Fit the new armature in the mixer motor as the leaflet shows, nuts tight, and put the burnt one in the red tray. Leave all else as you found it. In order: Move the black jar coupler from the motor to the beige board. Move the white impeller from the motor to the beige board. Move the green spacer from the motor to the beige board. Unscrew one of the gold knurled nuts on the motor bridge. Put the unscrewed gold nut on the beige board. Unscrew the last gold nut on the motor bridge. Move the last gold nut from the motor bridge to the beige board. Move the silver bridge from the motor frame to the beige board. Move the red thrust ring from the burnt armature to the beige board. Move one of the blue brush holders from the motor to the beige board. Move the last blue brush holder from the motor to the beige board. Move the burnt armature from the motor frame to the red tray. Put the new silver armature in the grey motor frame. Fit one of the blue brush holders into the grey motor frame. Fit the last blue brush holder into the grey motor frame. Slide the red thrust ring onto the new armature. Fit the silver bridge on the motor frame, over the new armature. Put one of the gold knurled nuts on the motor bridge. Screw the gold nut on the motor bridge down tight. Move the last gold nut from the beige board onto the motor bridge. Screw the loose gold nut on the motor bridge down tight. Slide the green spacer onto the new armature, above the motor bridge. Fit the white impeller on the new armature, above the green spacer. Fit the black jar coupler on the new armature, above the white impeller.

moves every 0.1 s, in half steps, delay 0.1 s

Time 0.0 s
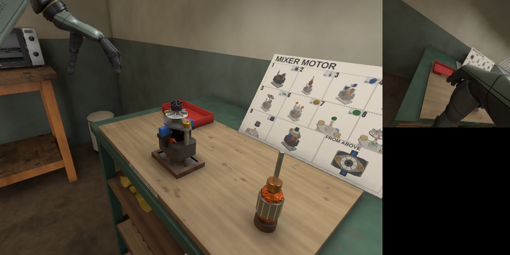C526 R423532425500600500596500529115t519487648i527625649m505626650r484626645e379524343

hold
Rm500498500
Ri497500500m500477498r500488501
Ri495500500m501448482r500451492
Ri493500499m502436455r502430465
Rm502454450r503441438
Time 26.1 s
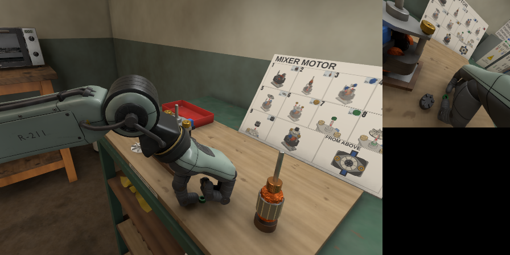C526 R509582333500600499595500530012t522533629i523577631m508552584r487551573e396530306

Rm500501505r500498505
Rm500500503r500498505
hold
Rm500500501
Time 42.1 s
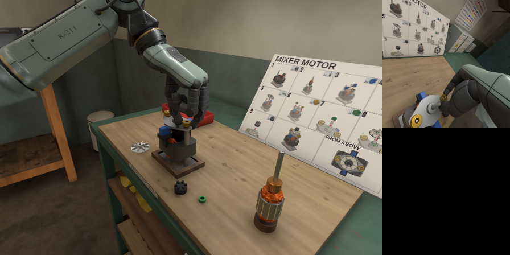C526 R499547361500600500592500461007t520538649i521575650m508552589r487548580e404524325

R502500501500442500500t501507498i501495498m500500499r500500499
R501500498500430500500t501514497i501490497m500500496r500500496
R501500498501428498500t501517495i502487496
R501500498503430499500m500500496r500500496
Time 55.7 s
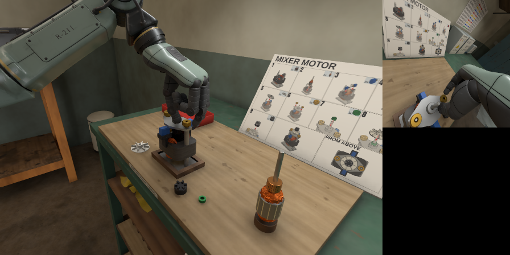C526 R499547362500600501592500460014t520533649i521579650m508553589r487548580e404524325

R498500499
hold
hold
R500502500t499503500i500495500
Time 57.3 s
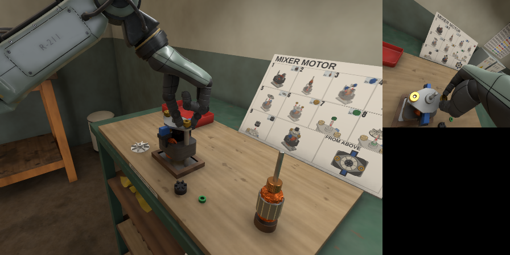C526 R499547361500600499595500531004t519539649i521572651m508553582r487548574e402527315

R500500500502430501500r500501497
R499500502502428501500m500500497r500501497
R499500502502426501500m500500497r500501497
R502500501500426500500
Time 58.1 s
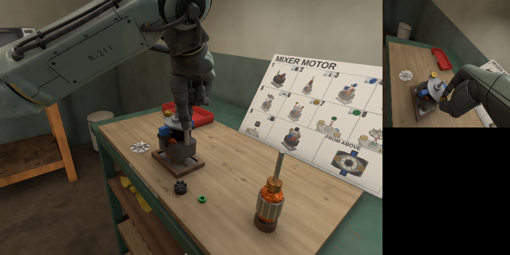C526 R499547362501600500508500600005t519539649i521571651m508554576r486551568e424516313

R500498500501456503500
hold
hold
R500500500498498499500t502513496i502486496
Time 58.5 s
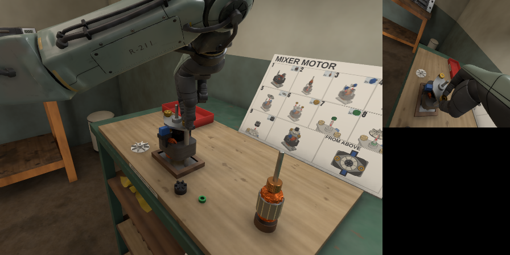C526 R499547362500600500481499598005t519539649i521571651m508554576r486552568e429513314

R500500500498494499500t501505499i501495499
R500498500500494500500t500499500i500501500
R500498500500504500500
R500500500500532500500t500499500
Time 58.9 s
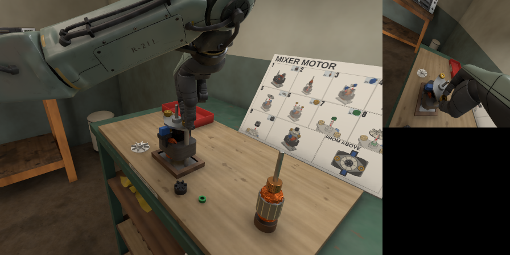C526 R499547362500600500478500598008t519537649i521573651m508554576r486552568e430512315

R500500500500560500500i500500499
R498498499500576500500t500498500i499503500
R498500499501582498500t500494499i499508499m500500502r500499503
R498500499501580498500t500494499i499508499m500498508r500499506
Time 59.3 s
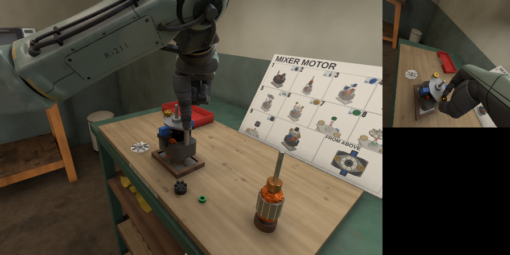C526 R499547362499600500526500597011t519535649i521575651m508554576r486552568e416521312

R500500500500578500500t500497500i499504500m500499505r500499506
R500500500498576499500t500501500i500500501m500499508r501499506
R498500499499574497500i500498500m500500506r501499505
R498500499499572497500m499500506r501498505
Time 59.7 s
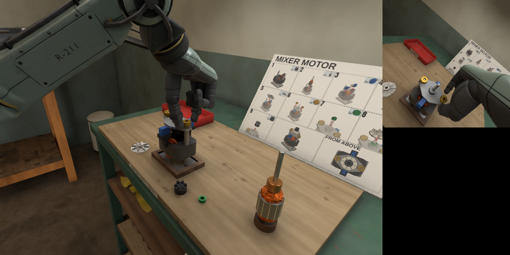C526 R499547362499600500576500565016t519532648i520581651m508552584r486550575e405526314

R500500500498572499500
R500500500498572499500m500500502r500499502
R500500500498572499500
R498500499498572499500m500500501
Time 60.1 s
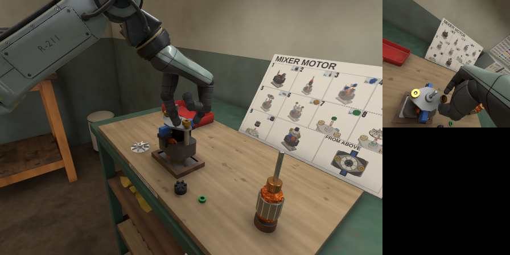C526 R499547361500600501599500515014t519533648i520580650m508552589r487548579e401527318

R497500501498572499500
R497500501498570499500
R499500502498546499500
R499500502497516501500
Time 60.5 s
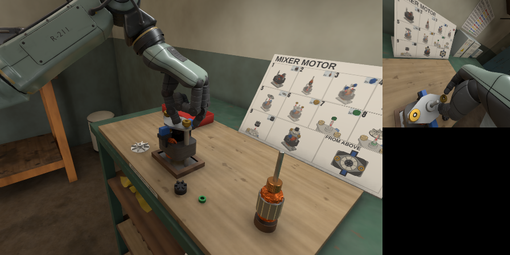C526 R499547362501600501593500463014t519533648i520580650m508552589r487548580e403525324

R500500500
hold
hold
R500502500t500504500i500496500
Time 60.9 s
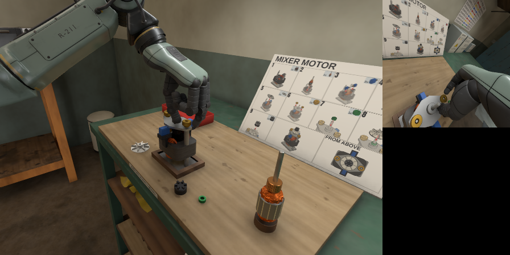C526 R499547361500600500592500460014t519533648i520580650m508552589r487548580e404524325

R500504500
Rt500504500i500496500
Rt500503500i500495500
Rt500503500i501496500
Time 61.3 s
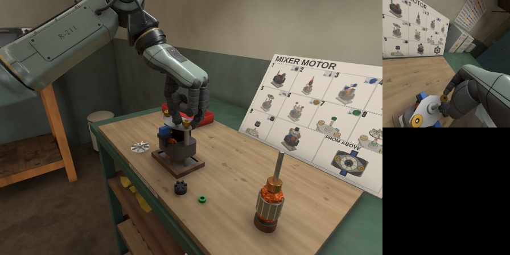C526 R499547361500600500592500461008t519537648i521576650m508552589r487548580e404524325

R500500500500496500500t500503500i500499500
R500500500500472500500t500501500i500497499
R500500500500444500500t500507498i501491497m500500498r500500498
R501500498500432500500t501512496i502485495m500500496r500500496
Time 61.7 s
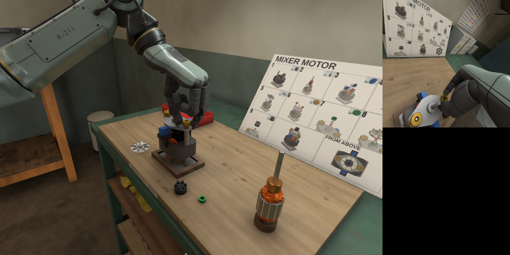C526 R499547362500600500597500475007t520538649i521575650m508552589r487548580e402526322

R501500498502428501500t501514496i503484495
R502500501502428501500m500500496r500500496
R502498501503428499500m500500496r500500497
R500498500503430499500m500500496r500500497
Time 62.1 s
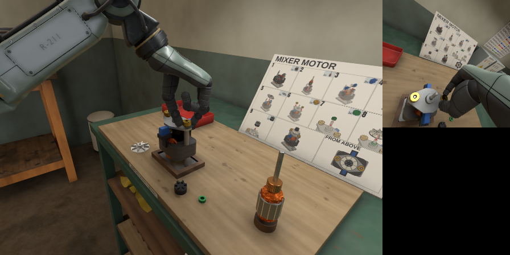C526 R499547362500600499595501530005t520539648i522573650m508553584r487548575e402527315

R500500500502430501500t500514496m500500496r500501497
R502500501502428501500
R502500501500426500500m500500496r500501497
R502500501500426500500
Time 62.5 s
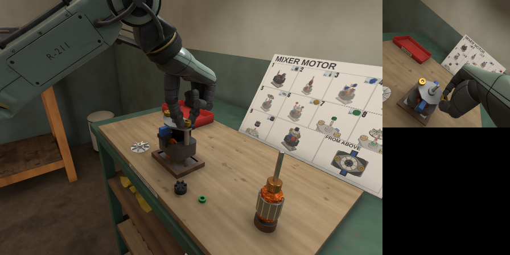C526 R499547362500600500565500576005t520539648i522572650m508553580r487549571e409524313

R502500501501422503500m500501497r500501497
R502500501501420503500
R502500501500422500500
R501498503500428500500m500500499r499501499
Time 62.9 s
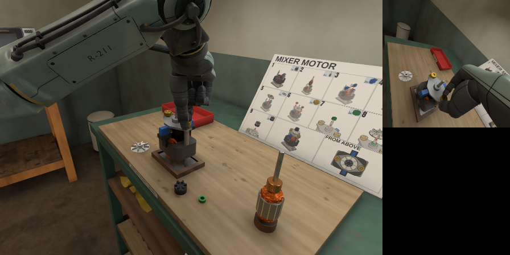C526 R499547362501600500510500600005t521539648i522572650m508554577r487550568e423517313

R499498502499452502500
hold
R500498500499498502500
hold
